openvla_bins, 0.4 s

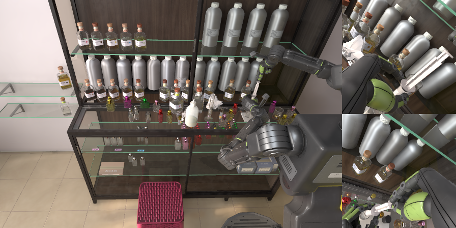R 506 -205 1248, -4 77 64, 23 -61 76, 0, tips 15 43 124, 24 50 125, 6 51 125, -10 41 60, -22 40 55. L 500 -100 1334, 56 -30 77, 81 39 -44, 15, tips 15 -31 125, 24 -60 126, 7 -60 125, -10 -43 56, -22 -41 51. Base. Camera 913, 3 -77 -64

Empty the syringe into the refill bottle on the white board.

128 134 133 128 128 128 0 128 128 128 128 128 128 128 128 128 128 128 128 128 128 128 128 128 128 128 128 128 1 128 128 128 128 128 128 128 128 128 128 128 128 128 128 128 128 128 128
